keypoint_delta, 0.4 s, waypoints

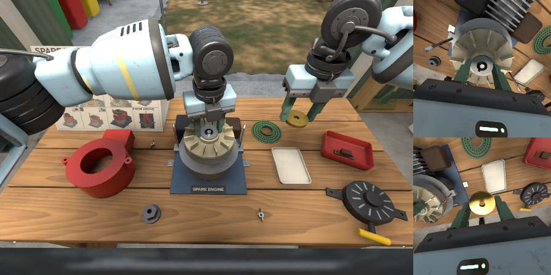R 221 309 309, 1 100 -1, 100 -1 -1, 55. L 6 364 311, 0 100 0, 97 0 26, 48. Base. Head 0 52. Camera 545, 0 79 62, 100 0 0

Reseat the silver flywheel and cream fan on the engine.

R500500499516499501484499501 L500508499485500497514500505 B500500500
